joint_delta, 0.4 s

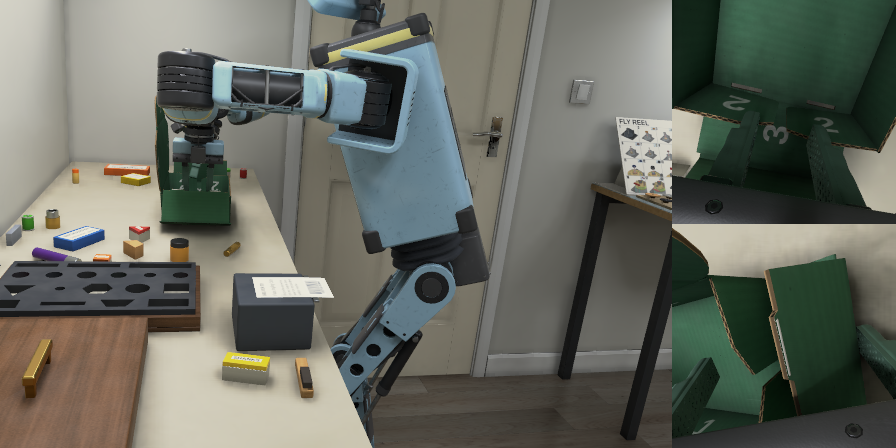R joints 98 37 -88 92 94 -61 32, 531 -97 51, 4 46 -89, 33 -84 -42, 110. L joints 115 37 -104 115 88 -78 9, 425 139 79, 0 0 -100, -93 -36 0, 39. Torso joints 449. Base. Camera -108 1436 434, 15 -95 -28, -98 -18 9

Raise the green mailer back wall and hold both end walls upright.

R497491502495499503504500 L490499492492488508497502 B500500500
